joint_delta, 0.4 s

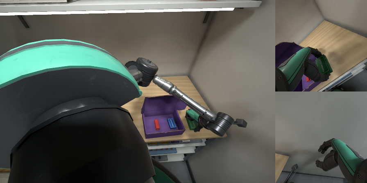R joints 116 13 -92 101 72 -115 119, 444 -6 475, 19 -10 -98, 74 -64 21, 31, tips 15 24 124, 24 70 126, 6 70 125, -10 40 66, -21 39 59. L joints 65 35 -93 103 36 -102 130, 441 155 123, 1 1 -100, -53 -85 -1, 64, tips 15 -5 124, 23 -84 126, 6 -84 125, -10 -42 56, -22 -42 51. Torso joints 407. Base. Head 60 45. Camera 45 69 648, 35 61 -71, 86 -50 -1

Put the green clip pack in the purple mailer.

R500500500501500500501499t500500500i500499500m500499500r500500500l500500500 L451653483679471472583485t501486500i499508500m500508499r500500500l500500500 B500500500
